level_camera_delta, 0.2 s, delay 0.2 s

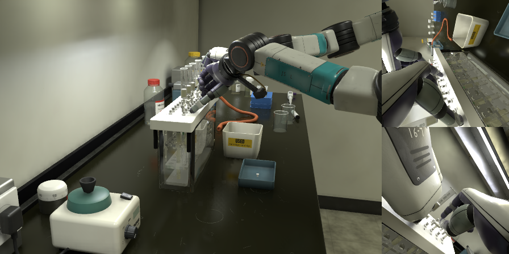R 39 204 1098, -52 79 32, -78 -59 18, 0, tips 14 40 121, 17 54 121, 6 36 84, -8 30 75, -18 31 67. L 22 245 999, -71 69 12, -19 -3 -98, 64, tips 16 10 122, 16 -104 118, 6 -36 87, -8 -32 78, -18 -32 71. Camera 441, 0 29 96, 100 -1 0

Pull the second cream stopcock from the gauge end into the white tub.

R499505501499500499509t499488500i498513502m500500503r499501503l500501503 L500504500501500498497t506496501i500500500m500500500r500500500l500500500
